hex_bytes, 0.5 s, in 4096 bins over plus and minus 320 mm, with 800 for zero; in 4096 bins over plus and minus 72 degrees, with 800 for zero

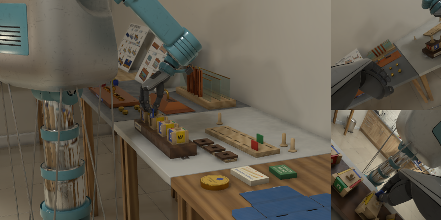R -60 448 1885, -6 100 0, -91 -5 -42, 0, tips 15 39 125, 21 55 125, 4 54 126. L -373 336 2196, 12 99 -9, -85 5 -52, 12, tips 15 -33 124, 21 -60 126, 4 -61 125. Base. Camera 553, -1 23 97, 100 3 0

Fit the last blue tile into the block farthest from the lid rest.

80080A8018007FF815F377FE7A681A8028408137FC82C80E800800800800800800E03800800800800800800800800800800800800
